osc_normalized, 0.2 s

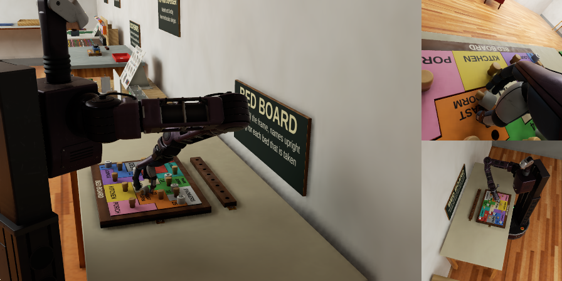R 294 -15 45, -15 -4 -99, -18 98 -1, 37, tips 12 14 105, 20 64 106, 5 64 105, -8 34 56, -18 33 50. Base. Camera -529 -1068 641, 69 65 -32, 68 -73 0

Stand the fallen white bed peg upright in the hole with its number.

[0.007, 0.004, 0.002, -0.052, 0.225, 0.009, 0.08, 0.000, 0.000, 0.000, 0.000, 0.000, 0.000, 0.000, 0.000, 0.000, 0.000, 0.000, 0.000, 0.000, 0.000, 0.000, 0.000, 0.000, 0.000]
